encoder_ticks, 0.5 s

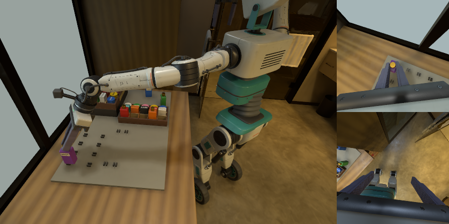R joints 152 20 -113 86 -34 99 -122, 362 -87 442, 0 0 -100, 0 -100 0, 128. L joints 71 116 -91 60 88 -51 35, 95 923 143, 5 53 -85, 100 -9 0, 19. Torso joints 355. Base. Camera -470 880 664, 64 -47 -61, -55 -83 6
3778,2275,759,3024,1664,3172,658,128,2855,3366,1013,2735,3052,1467,2451,19,355,0,0,2048

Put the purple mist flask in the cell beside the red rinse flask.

3778,2275,759,3023,1664,3173,657,128,2981,3492,1034,2873,3211,1425,1918,15,354,0,0,2048
